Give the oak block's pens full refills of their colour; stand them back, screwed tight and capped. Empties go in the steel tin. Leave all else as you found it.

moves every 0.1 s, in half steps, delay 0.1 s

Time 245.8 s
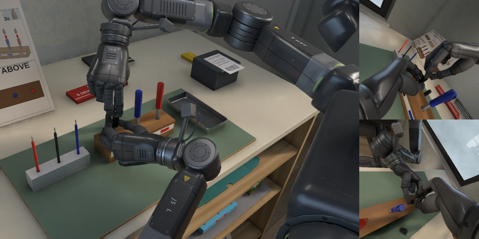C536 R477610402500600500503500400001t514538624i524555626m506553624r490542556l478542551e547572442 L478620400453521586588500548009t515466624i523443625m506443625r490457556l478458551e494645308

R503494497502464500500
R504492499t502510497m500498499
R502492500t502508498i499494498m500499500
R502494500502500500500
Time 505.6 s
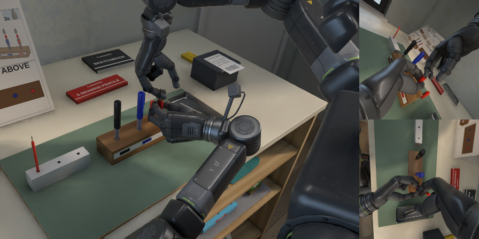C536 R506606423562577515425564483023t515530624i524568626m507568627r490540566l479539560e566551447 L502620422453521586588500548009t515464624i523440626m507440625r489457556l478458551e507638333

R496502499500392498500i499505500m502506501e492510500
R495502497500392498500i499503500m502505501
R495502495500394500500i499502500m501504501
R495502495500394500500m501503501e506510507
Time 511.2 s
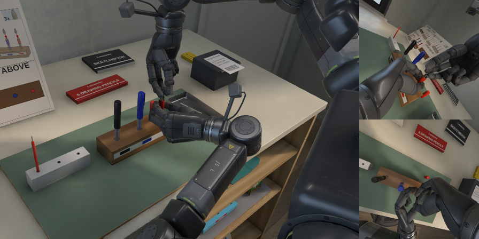C536 R504607419537577448455564562016t515530624i524562625m506561624r490540566l479539560e574548449 L503620422453521586588500548009t514465624i523442626m507441625r489457556l478458551e507638333

R502500501500374500500i500504501
R502502501501376498500m501506502e471512493
R500502502501376498500i499504501
R499502502500376498500m501506502
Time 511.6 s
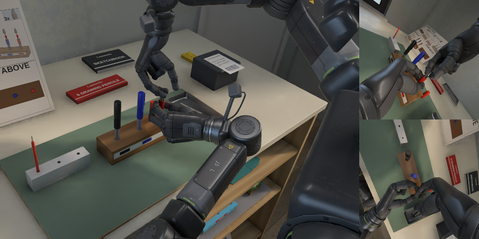C536 R506606422564577495423564506017t515530624i524563625m506562625r490540566l479539560e568551448 L503620422453521586588500548009t515465624i523442625m506441625r489457556l478458551e507638333

R499502502500376498500m501506502e485512498
R499502502500376500500m501506502
R498502500502376500500e500504502
R498502500501376498500m501506502
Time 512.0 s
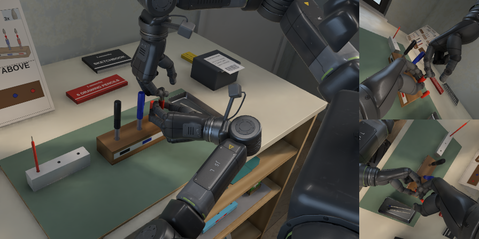C536 R504606425540577550451564441017t515530624i524563626m506563625r490540566l479539560e565553448 L503620421453521586588500548008t515465624i524442625m506441625r489457556l478458551e507638333

R496502499501376498500e508506506
R496504499500376498500m501506502
R496504499500376498500i499503500e523516517
R497504497500374498500
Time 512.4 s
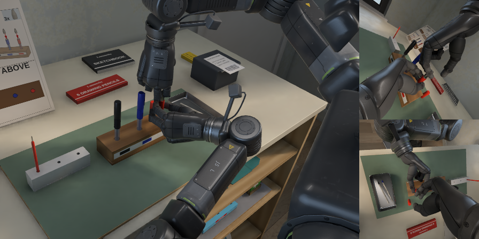C536 R501606425489576564512564425018t515530624i524563626m506563625r490540566l479539560e567555450 L503620421453521586588500548008t515465624i523442625m506441625r489457556l478458551e507638333

R497504497502376500500
R497504497502376500500e530522519
R499504496501384498500
R499504496500424498500
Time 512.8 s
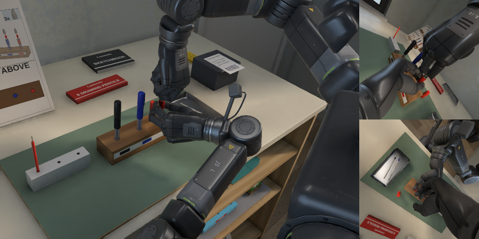C536 R499606424448576539561565454018t515530624i524563625m506563625r490540566l479539560e571558452 L503620422453521586588500548008t515465624i523442625m506441625r489457556l478458551e507638333

R499504496500468500500
hold
Ri498503501
Rm501505502
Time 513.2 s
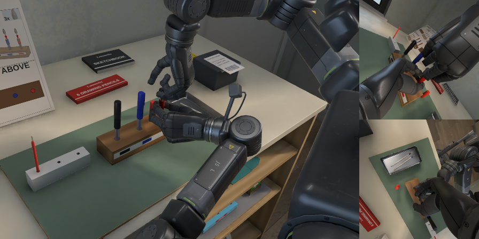C536 R499606423438576520572565476018t515530624i524564625m506564625r490540566l479539560e574560454 L503620421453521586588500548008t515465624i523442625m506441625r489457556l478458551e507638333

R500498498
R500488498
R500480498i499502501
R501476498m502502501
